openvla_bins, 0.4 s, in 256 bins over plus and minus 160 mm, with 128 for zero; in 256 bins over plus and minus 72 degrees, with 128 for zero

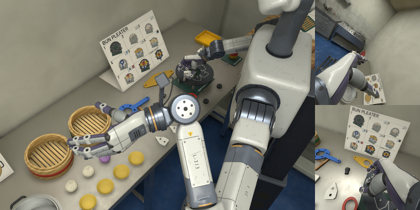R 145 -166 1635, -32 82 47, -72 -53 45, 37, tips 15 11 125, 15 82 126, 6 43 74, -10 40 66, -22 39 59. L -160 43 701, -91 -15 38, 37 -70 61, 96, tips 15 12 123, 21 -106 124, 4 -106 125, -13 -107 122, -28 -104 102. Base. Camera 1220, 4 -67 -74

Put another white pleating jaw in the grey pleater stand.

110 152 115 138 115 104 96 128 128 128 128 128 128 128 128 128 128 128 128 128 128 128 128 128 128 128 128 128 255 128 128 128 128 128 128 128 128 128 128 128 128 128 128 128 128 128 128
